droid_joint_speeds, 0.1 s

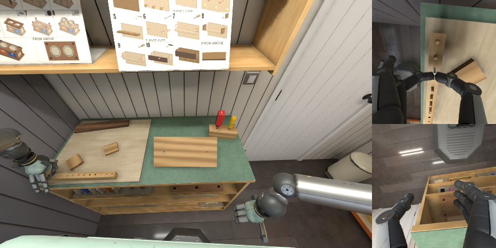R joints 53 66 -102 128 -59 -38 52, 258 -279 899, -1 0 -100, 0 100 0, 84, tips 0 -52 145, 23 49 146, 0 50 147, -23 50 147. L joints 77 68 -122 47 -53 24 -97, 399 723 932, -3 0 -100, 100 8 -3, 1, tips 0 11 129, 23 -82 143, 0 -7 131, -23 -86 142. Torso joints 918. Base. Head 2 47. Camera 134 5 1645, 68 3 -73, 4 -100 0

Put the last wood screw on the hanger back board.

[0.00, 0.00, 0.00, 0.00, -0.01, 0.00, 0.00, 0.33, 0.000, 0.000, 0.000, 0.000, 0.000, 0.000, 0.000, 0.000, 0.000, 0.000, 0.000, 0.000, 0.24, 0.11, 0.00, 0.13, -0.21, -0.11, -0.09, 1.00, 0.000, 0.000, 0.000, 0.000, 0.000, 0.000, 0.000, 0.000, 0.000, 0.000, 0.000, 0.000, 0.000, 0.000, 0.000, 0.00, 0.00, 0.00]
